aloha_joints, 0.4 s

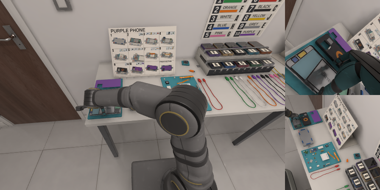R joints -22 20 32 103 -55 48 84, 425 311 31, 0 0 -100, 100 0 0, 54, tips 13 -6 105, 13 84 105, 5 36 62. Torso joints 386. Base. Head -5 48. Camera 18 153 557, 67 -6 -74, -9 -100 0
[-0.377, 0.343, 0.554, 1.801, -0.964, 0.832, 1.469, 0.67, 0.013, -0.006, 0.105, 0.013, 0.084, 0.105, 0.005, 0.036, 0.062, 0.386, 0.000, 0.000, 0.000, -0.086, 0.838]

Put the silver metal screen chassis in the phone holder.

[-0.394, 0.364, 0.542, 1.812, -0.997, 0.818, 1.510, 0.71, 0.013, -0.009, 0.104, 0.013, 0.088, 0.105, 0.005, 0.036, 0.063, 0.386, 0.000, 0.000, 0.000, -0.088, 0.837]
